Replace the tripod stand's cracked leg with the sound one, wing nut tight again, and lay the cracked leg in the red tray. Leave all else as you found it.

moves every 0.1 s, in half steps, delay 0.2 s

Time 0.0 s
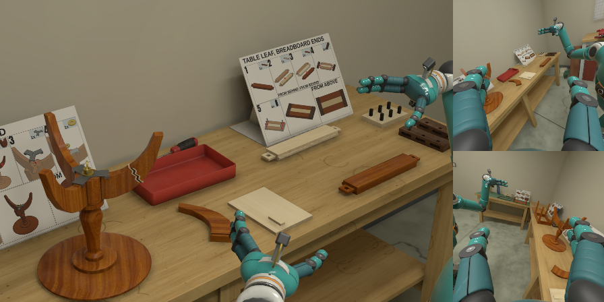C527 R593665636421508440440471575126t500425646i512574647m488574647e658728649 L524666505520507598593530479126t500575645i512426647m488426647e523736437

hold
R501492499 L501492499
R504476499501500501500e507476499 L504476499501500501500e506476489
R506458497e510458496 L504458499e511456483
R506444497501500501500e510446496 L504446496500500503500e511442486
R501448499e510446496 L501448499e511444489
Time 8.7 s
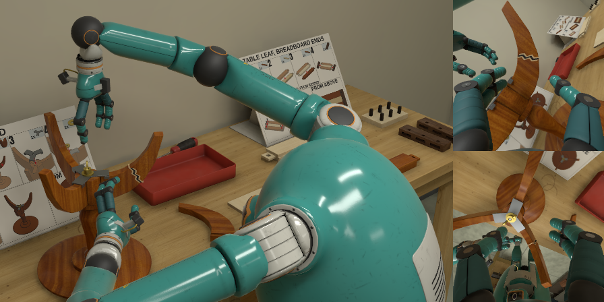C527 R426686643500600500534500594070t500456645i512543647m488543647e494652663 L444714619509483598553584509071t500544646i512456647m488456647e448701490

R507514504501500499500 L504494521t500496500i500503500m500503500
R510522507 L505492534t500499500i500502500m500502500
R514528509 L505492542t500495500i500504500m500504500
R515530510499500499500 L507490547500498500500t500501500i500501500m500501500
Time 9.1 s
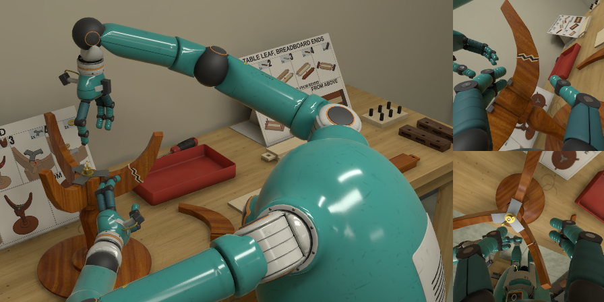C527 R427688644500600501534499594070t500456645i512543647m488543647e495654665 L445714622510483598553584509069t500543646i512457647m488457647e447703494

R514528509 L508490545
R513524507 L505492537499498501500i500499500m500499500
R510518504501500499500 L504494527
R504510504 L503498514
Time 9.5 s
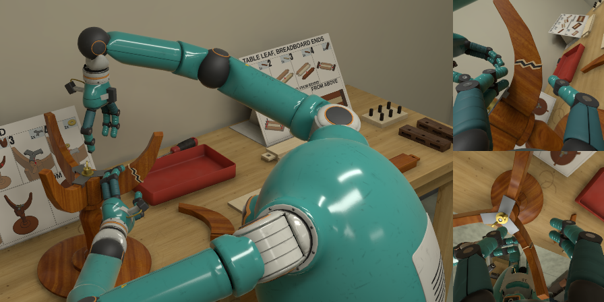C527 R430694645501600500534500594070t500456645i512543647m488543647e497658672 L446712631509483598553584510067t500543646i512459647m488459647e446708501

hold
hold
L500500500t500496500i500504500m500504500
Lt500495500i500505500m500505500
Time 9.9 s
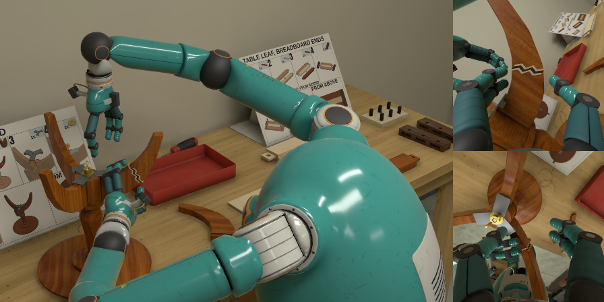C527 R431696646502600501534499594070t500456645i512543647m488543647e497658673 L447711634508484598553585509068t500543646i512458647m488458647e446709502

hold
Lt500495500i500505500m500505500
Lt500495500i500505500m500505500
Lt500495500i500505500m500505500
Lt500495500i500505500m500500499
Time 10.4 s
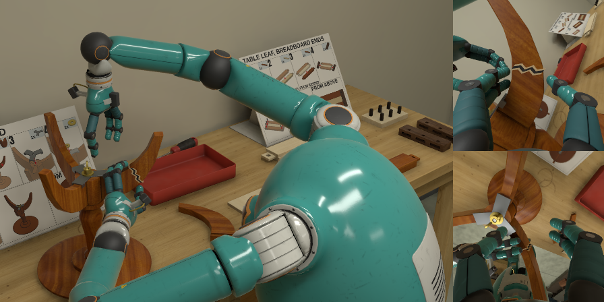C527 R431696646502600501534499594070t500456645i512543647m488543647e497658672 L447711634508484598553585509057t500538646i512464647m488463647e446709502

Lt500494500i500505500m500499500
Lt500494500i500501500
Lt500494499i500504499m500505500
Lt500483495i500515497m500515498
